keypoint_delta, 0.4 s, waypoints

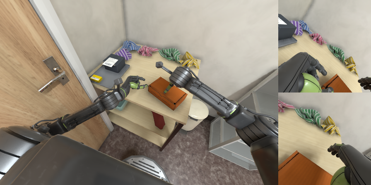R 188 454 427, -10 97 21, 62 -11 78, 96, tips 15 -25 115, 21 119 116, 4 119 117, -12 120 113, -28 115 94. L 28 429 414, 92 29 26, 27 1 -96, 17, tips 15 -25 124, 15 -70 126, 6 -43 74, -10 -40 66, -21 -39 59. Base. Camera 1336, 0 78 62, 100 0 0

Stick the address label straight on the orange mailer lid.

R500516500500501502500500502t499500501i500500500m500500500r500500500l500501499 L493493506499499505501499497t500500500i501499500m500500501r500500500l500500500 B500500500
